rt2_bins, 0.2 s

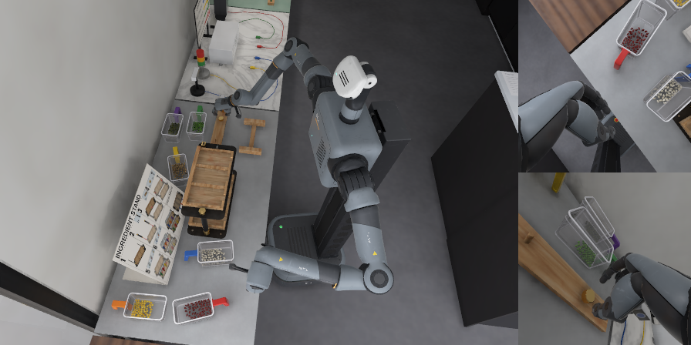R 476 -550 73, 1 -31 -95, 97 -21 8, 25, tips 17 18 123, 26 75 125, 6 44 75, -13 40 67. L 403 369 211, -15 -74 -65, -14 -64 76, 23, tips 16 -27 124, 25 -67 124, 6 -67 125, -13 -40 67. Base. Camera 488 742 1462, -10 -54 -84, -99 12 5

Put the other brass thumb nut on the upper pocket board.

0 129 127 118 128 128 128 189 128 128 128 128 128 128 128 128 128 128 128 128 128 128 128 128 128 128 193 128 128 128 128 128 128 128 128 128 128 128 128 128 128 128
